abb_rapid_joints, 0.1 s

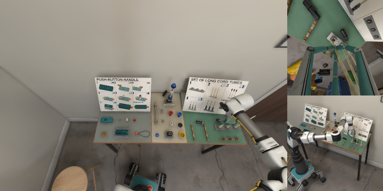R joints 107 55 -106 91 87 -89 98, 648 -434 105, 0 -18 -98, 47 -87 16, 4, tips 0 -10 199, 7 5 198, -5 5 198. Torso joints 262. Base. Camera 145 13 1013, 51 17 -84, 32 -95 -1
MoveAbsJ [107.4,55.1,-106.1,91.5,87.1,-88.7,97.5], vmax, fine, tool0;
g_MoveTo 4.1;
Set_thumb [0.0,-9.6,198.6];
Set_index [6.8,5.3,198.2];
Set_middle [-5.4,4.7,198.4];
Set_torso [262.3];
Set_base [0.0,0.0,0.0];

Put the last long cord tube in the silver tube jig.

MoveAbsJ [107.4,55.7,-106.1,92.6,86.3,-88.1,99.3], vmax, fine, tool0;
g_MoveTo 0.0;
Set_thumb [0.0,-6.6,197.6];
Set_index [3.6,1.8,196.4];
Set_middle [-2.1,2.2,197.1];
Set_base [0.1,0.0,0.0];
